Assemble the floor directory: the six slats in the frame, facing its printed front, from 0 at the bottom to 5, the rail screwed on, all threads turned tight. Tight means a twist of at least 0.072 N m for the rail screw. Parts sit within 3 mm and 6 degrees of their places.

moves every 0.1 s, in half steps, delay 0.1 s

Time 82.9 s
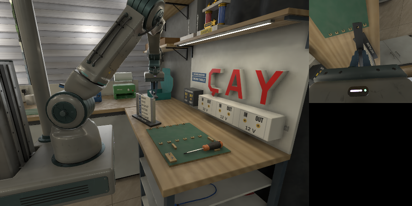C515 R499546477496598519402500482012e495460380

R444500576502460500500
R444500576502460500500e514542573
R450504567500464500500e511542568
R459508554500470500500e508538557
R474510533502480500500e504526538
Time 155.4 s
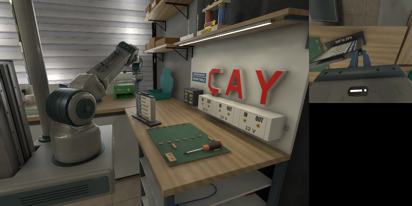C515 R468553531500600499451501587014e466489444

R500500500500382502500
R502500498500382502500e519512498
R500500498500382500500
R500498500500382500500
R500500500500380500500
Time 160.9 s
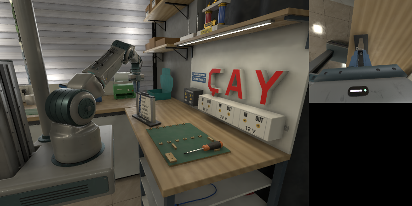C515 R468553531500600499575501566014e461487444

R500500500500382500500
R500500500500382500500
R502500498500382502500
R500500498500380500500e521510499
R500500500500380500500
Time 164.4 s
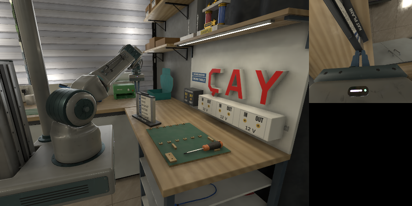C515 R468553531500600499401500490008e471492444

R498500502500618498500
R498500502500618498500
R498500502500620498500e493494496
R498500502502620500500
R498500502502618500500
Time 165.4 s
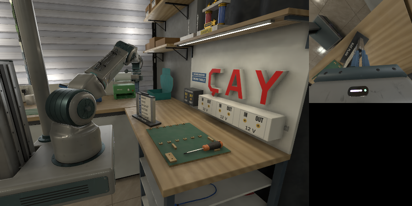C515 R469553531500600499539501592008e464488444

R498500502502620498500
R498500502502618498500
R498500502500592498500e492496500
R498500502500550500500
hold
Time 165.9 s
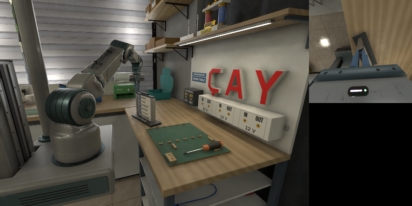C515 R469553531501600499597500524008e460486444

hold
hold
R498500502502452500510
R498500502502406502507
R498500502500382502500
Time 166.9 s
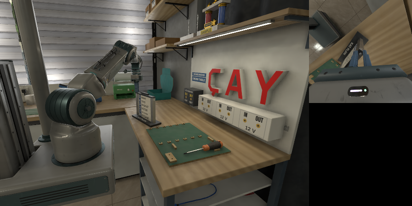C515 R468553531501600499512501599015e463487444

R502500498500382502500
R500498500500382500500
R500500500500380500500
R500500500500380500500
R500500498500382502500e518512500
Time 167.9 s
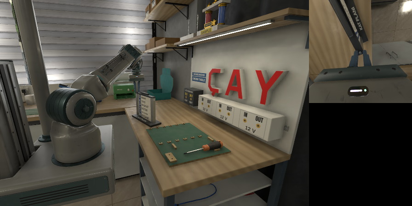C515 R468553531500600499407500463015e471492444

R500500500500380502500
R500500500500382500500
R500500500502382500500
R500498498500382500500
R502500498500382500500e512516503
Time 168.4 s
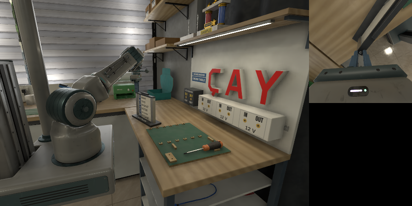C515 R468553531500600499485499401015e473495444

R500500500500382500500
R500500500500380502500
R500498500500396502486
R500500500500474500500
R498502502502558500500
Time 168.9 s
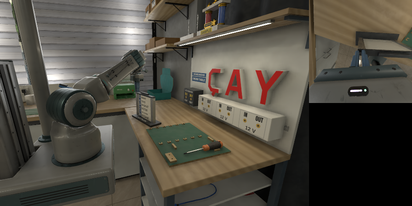C515 R468553531500600499572499431008e475498444

R498502502500608498500e495492495
R498502502500620500500
R498502502500620500500
R498502502500620500500
R498502502500620500500
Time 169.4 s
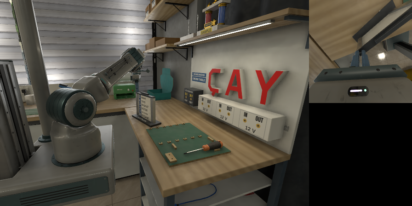C515 R468553531500600499488499401008e474496444

R498502502500620500500e494492499
R498500502500618498500
R498500502500620498500
R498500502500620500500
R498500502500620500500
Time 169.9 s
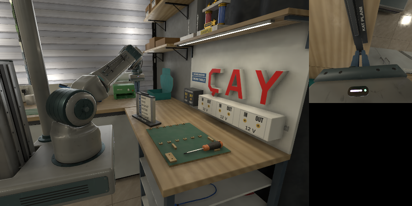C515 R468553531501600499408500460008e471493444

R498500502500620500500e492494500
R498500502500620498500
R498500502502620498500
R498500502502620498500
R498500502500620500500
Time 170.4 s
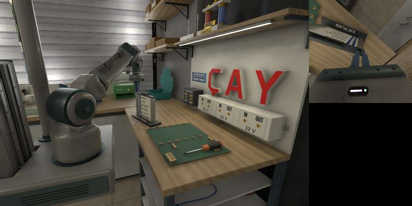C515 R468553531501600499419501559008e468490444

R498500502500618500500
R498500502500618500500e489496502
R498500502502620500500
R498500502502620500500
R498500502500618498500
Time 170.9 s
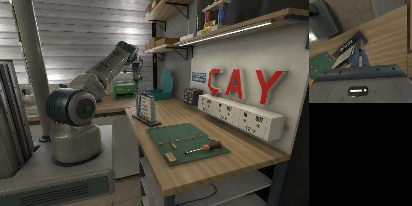C515 R468553531500600499510501600008e465488444

R498500502500618498500
R498500502500618500500
R498500502500618500500
R498500502500612500510e487498501
R498500502500574500500
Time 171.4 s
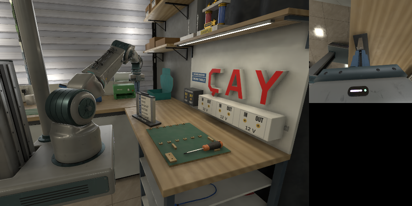C515 R468553531500600499590501543013e460486444

hold
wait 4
R500500498
hold
R500498498
hold
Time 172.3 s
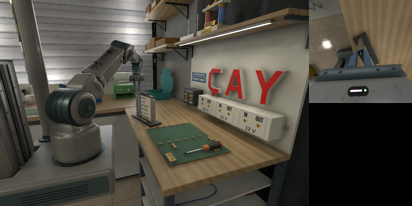C515 R468553531500600499598500522018e460486444

hold
hold
R502480498502498500500
R506460491504492501527
R525452469508484502500
R543462444511476505500
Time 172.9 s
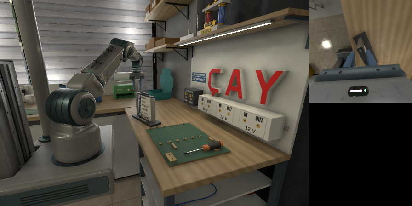C515 R469548530499600500597500525044e460484443

R560476423513472505500
R566490414513472505500e553428407
R567498412511470507500e555442408
R567500412510468508500e553454411
R567500412512468509500e548462412
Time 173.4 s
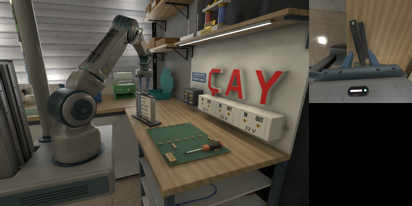C515 R484544510493599510588501548045e472466422

R565502410512468509500
R565506410512466511500
R565510412510464512500
R567514412509466514500
R565514412509466514500
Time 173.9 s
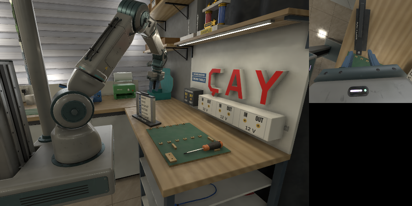C515 R501545488480597517569502572045e483459401

R565516410509466514500e558516435
R563518410509464514500
R565518410507466514500
R563518410507466514500
R563518410507466514500
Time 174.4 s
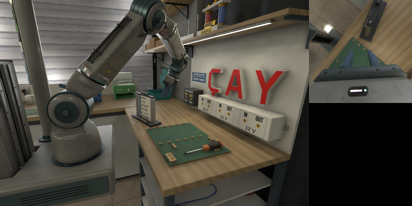C515 R517550465463592516545502589045e497463385

R565518410507466514500e554542453
R566518408505466515500e552548458
R564518408502466517500e548552468
R564518408500466516500e544554477
R564516408498466516500e543556483
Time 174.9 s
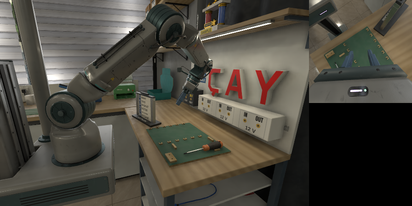C515 R533554442448585507516502599045e509473374

R566516406498466516500e542560487
R566518406498464516500
R563518410498464516500
R558520417498466516500
R549532429499468514500
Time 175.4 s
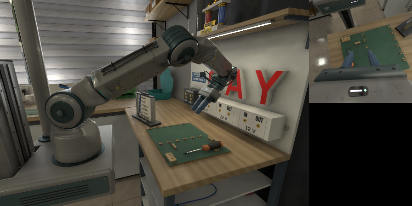C515 R550558418436576489486502599045e520489371

R540550441499472512500
R530574456500482508500
R524592466
R517598477e519562498
R511590488e515556499
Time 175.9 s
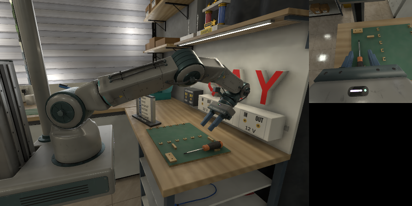C515 R558575405433571479470500595045e526505373

R503568497e510542500
R500546498
R500522500
hold
hold
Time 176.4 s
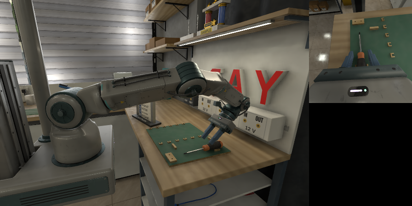C515 R559588404433571479470500595045e528515373

R500500500
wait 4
R498500502
hold
hold
hold
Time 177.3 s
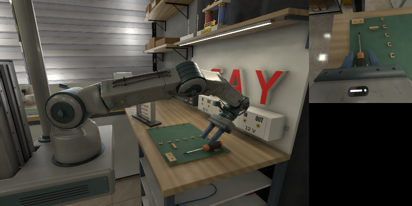C515 R559588405433571479470500595045e528514373

R500514498
R500528498
R500540498
R500540500498502500500
R498534500
R498526500
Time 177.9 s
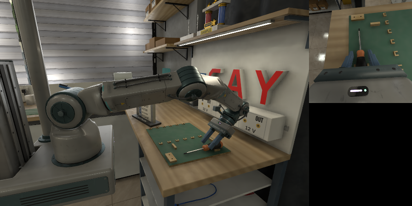C515 R559595404433571479470500596045e529519374

hold
R500504500
hold
R500500500500500500460
R500500500500500500460
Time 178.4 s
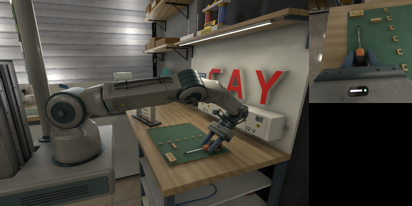C515 R559598404433571479471501596045e529521375

R500500500500500500460
R500500500500500500490
R500500500500500500490
R500500500500500500490
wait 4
R499476504504498499500
R496450507509494498500
R489420520515486495500e491434484
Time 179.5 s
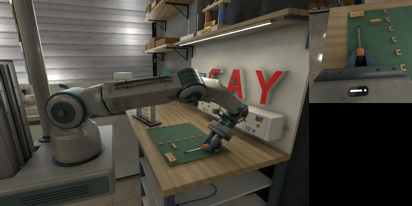C515 R559596405434572480470499595028e529520374

R482412537522478495500e485428484
R472414561526474494500e481428494
R462426578528474494500
R454436588528476496500
R451442591526476495500
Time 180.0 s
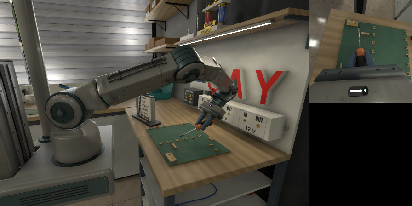C515 R552576418442579483451483586028e525502372

R448446593526476494500
R448444593526476494500e482464516
R447444591528476494500
R445444588528476496500
R444444588528476494500
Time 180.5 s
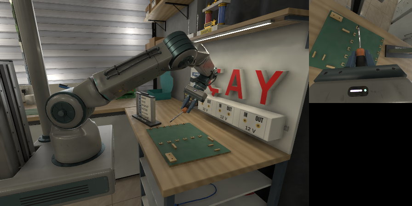C515 R539562442449585490433468567028e520492377

R444442588528476494500
R444440588528474494500e482478525
R442440585528474494500e484482525
R440440585528474494500e484482527
R439440583528474494500e481482531
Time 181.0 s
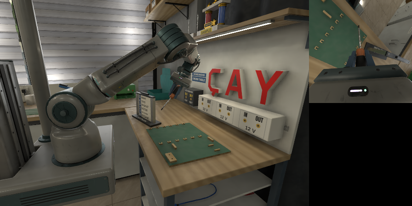C515 R525547464455589501419459542028e516485383

R438440585528474494500e480484533
R439442583530474492500e480486533
R439440581530474492500e481488531
R438444576530472494500
R438448576530472494500
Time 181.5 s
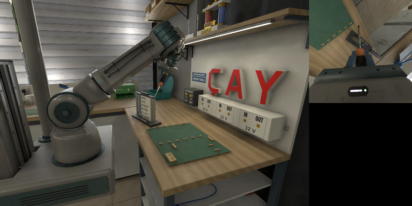C515 R509532485459590513410458511028e510481391

R438454576530474494500
R439458572530474492500
R440464568530474492500
R442470565528472492500
R443474563528474494500e493514533
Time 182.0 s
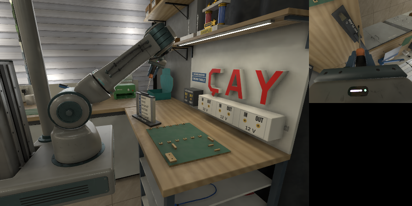C515 R494522504460588527409465478028e506479400

R443480561530474494500
R446486560530474494500
R446490558530472492500
R446494558530472492500
R447494556530474494500
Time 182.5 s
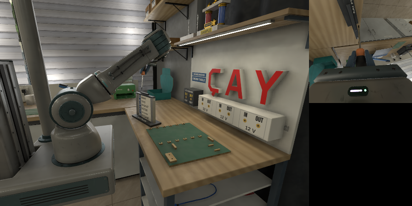C515 R479518519457582538416480450028e503483409

R451496553528474494500
R457502546526476494500
R465508537522480495500
R479514522513488497500
R489516512506494499500
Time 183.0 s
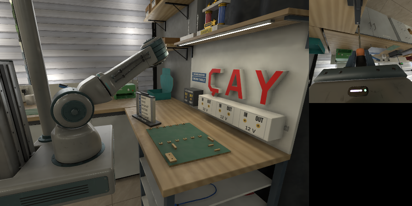C515 R469518531453575546428497431028e502488417

R497516505
R500514502
hold
hold
hold
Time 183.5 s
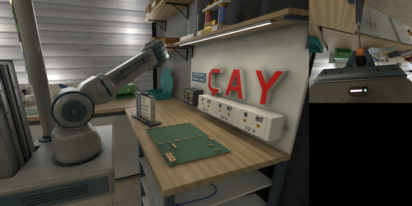C515 R468522532452574547429498430028e502490418

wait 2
R498504500500504500500
R498514500502514500500
R498520500502516498500
R500520498
R500516500500508500500
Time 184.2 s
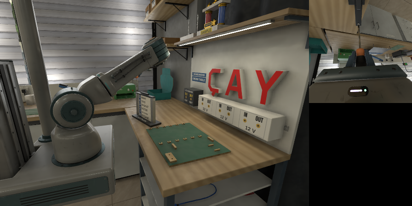C515 R467524532456574551424499435028e503489416

R502516502498516500500
R502514502498524500500
R499512504498526500500
R502510502496526499500
R502510502496526499500
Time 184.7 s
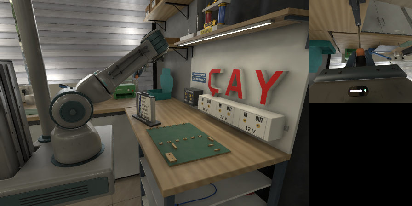C515 R468524532465573558414499449028e502483412

R502510502496528499500
R500510500498528500500
R500506502498528500500
R500504502498526500500
R500506502498526500500
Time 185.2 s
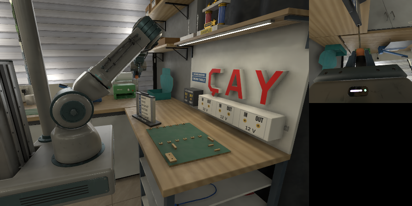C515 R468525533480574564404499471028e494472409

R500508500500526500500
R500508500500528500500
R500508500498528502500
R500508502496528501500
R500508500496528501500
